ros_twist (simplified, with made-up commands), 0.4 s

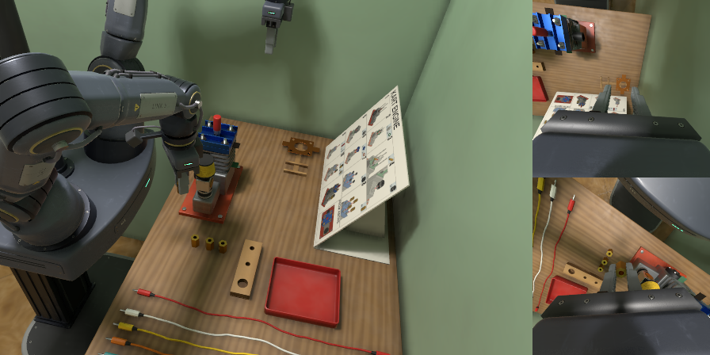R 305 -28 992, 0 0 -100, -59 81 0, 17. L 416 379 1158, 0 0 -100, 0 100 0, 36. Base. Camera 543 -636 1623, -7 73 -68, 98 18 10

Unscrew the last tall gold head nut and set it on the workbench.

right_twist: {linear: {x: 0.001, y: -0.051, z: -0.235}, angular: {x: 0.00, y: 0.00, z: -1.32}}
right_gripper: {position: 0.000}
left_twist: {linear: {x: 0.000, y: 0.000, z: 0.000}, angular: {x: 0.00, y: 0.00, z: 0.00}}
left_gripper: {position: 0.036}
cmd_vel: {linear: {x: 0.000, y: 0.000}, angular: {z: 0.000}}
